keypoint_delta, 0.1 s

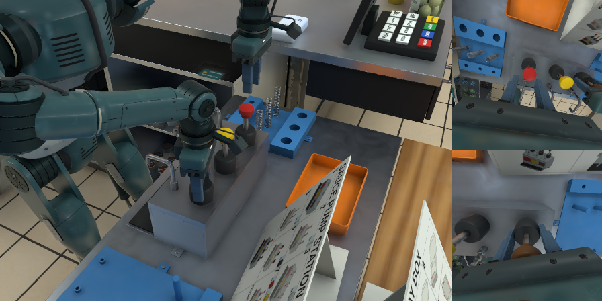R -59 608 625, 1 100 0, -19 0 -98, 49. L 51 483 827, -1 100 0, -43 -1 -90, 34. Base. Camera 1567, -1 63 77, 100 1 0

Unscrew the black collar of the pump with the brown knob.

R499500502510501507489499489 L500500500 B500500500
